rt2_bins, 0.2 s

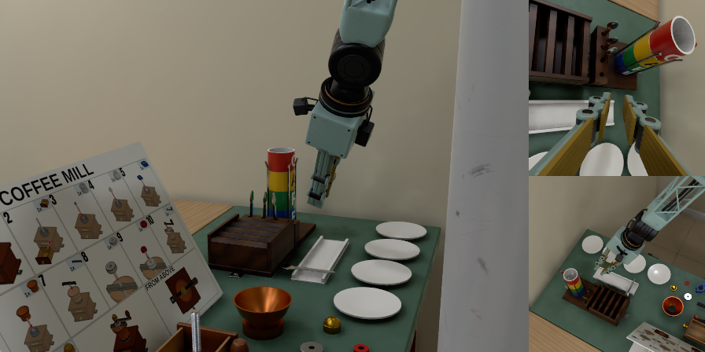R 943 274 128, 53 17 -83, 82 -35 45, 23. Base. Camera -204 278 454, 96 9 -25, 9 -100 -1

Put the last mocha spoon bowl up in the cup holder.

0 121 128 127 110 134 125 222 128 128 128
